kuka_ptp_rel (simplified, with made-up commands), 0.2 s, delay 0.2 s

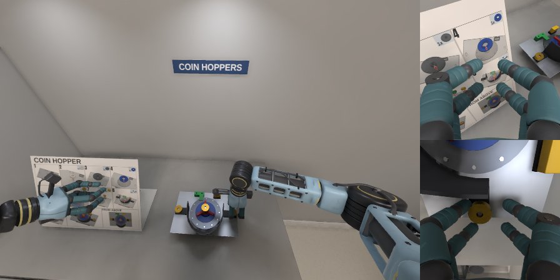R joints 57 42 -80 106 64 -85 72, 418 -141 65, -1 0 -100, 99 -16 -1, 38, tips 18 -31 132, 19 24 131, -19 23 131, -19 -25 131. L joints 48 108 -72 123 145 -21 21, 441 330 229, 63 -53 -57, -64 -76 0, 18, tips 18 17 130, 19 -17 131, -19 -17 131, -19 17 131. Torso joints 813. Base. Camera 136 -9 665, 77 -8 -63, -11 -99 0

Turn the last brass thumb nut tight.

R: PTP_REL {A1 -1.43, A2 6.94, A3 0.57, A4 4.80, A5 0.16, A6 1.56, A7 -1.70}
R: GRIP(31.3)
R: SET_thumb({thumb_x -0.6, thumb_y -1.8, thumb_z 0.3})
L: PTP_REL {A1 -0.01, A2 0.19, A3 0.01, A4 0.28, A5 -0.04, A6 0.13, A7 0.05}
L: GRIP(18.4)
SET_base({forward 0.1, left 0.0, turn_left 0.06})
